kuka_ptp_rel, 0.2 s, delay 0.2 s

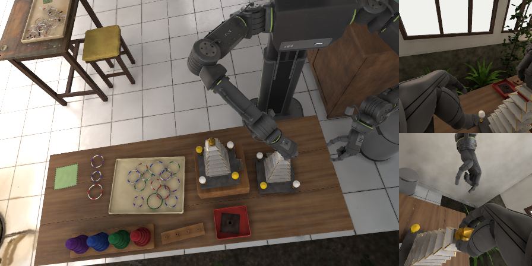R joints 113 40 -124 93 128 -39 -34, 552 -121 1126, -1 -2 -100, 39 92 -2, 18, tips 12 25 104, 20 55 105, 5 56 105, -8 35 47, -18 35 43. L joints 67 45 -72 110 51 -49 85, 557 44 1115, 2 -64 -77, -100 -3 0, 28, tips 12 -11 104, 12 -67 105, 5 -36 62, -8 -34 55, -18 -33 50. Torso joints 844. Base. Camera 891 -304 2073, -41 -13 -90, -1 99 -14

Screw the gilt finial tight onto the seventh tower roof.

R: PTP_REL {A1 2.97, A2 -4.04, A3 -2.87, A4 3.55, A5 -23.67, A6 -1.92, A7 38.29}
R: GRIP(3.1)
L: PTP_REL {A1 -0.06, A2 -0.08, A3 -0.03, A4 0.10, A5 -0.26, A6 -0.10, A7 0.19}
